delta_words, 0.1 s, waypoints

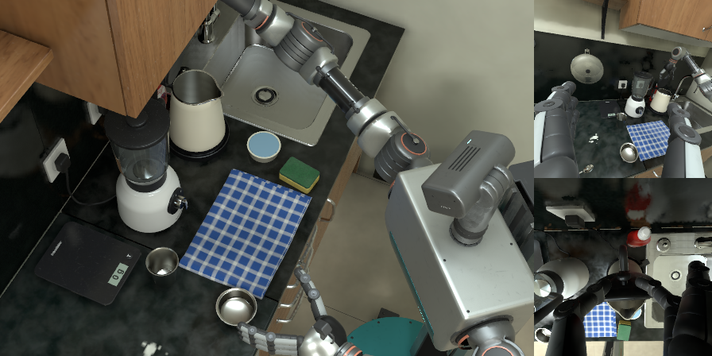R -190 1385 1307, -21 98 8, 35 0 94, 34, tips 0 -26 145, 23 93 137, 0 26 146, -23 93 137. L 64 1240 565, -75 7 66, 66 -7 75, 126, tips 0 76 145, 23 -74 147, 0 -74 147, -23 -74 147. Base. Camera 2523, 3 83 56, 100 -4 0

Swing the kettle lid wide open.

R right 7 up 28 near 2 tipaway 3 tipleft 9 open 45t500474500i500507494m500524500r500507494 L right 1 B500500500
